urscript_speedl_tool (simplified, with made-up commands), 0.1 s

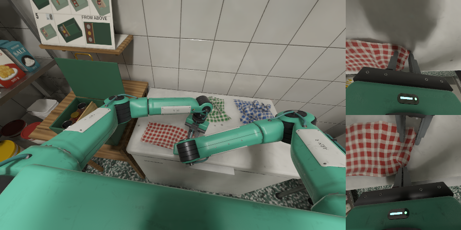R 65 631 266, 5 91 40, 99 0 -14, 2. L 107 637 345, -16 95 -28, 87 0 -50, 29. Base. Head 9 52. Camera 654, 0 79 62, 100 0 0

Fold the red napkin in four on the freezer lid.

right: speedl(in_tool([0.000, 0.000, 0.000, 0.00, 0.00, 0.00]), a=5)
right: rq_move(247)
left: speedl(in_tool([0.000, 0.000, 0.000, 0.00, 0.00, 0.00]), a=5)
left: rq_move(194)
set_base([0.000, 0.000, 0.00])
set_head([0.00, 0.00])
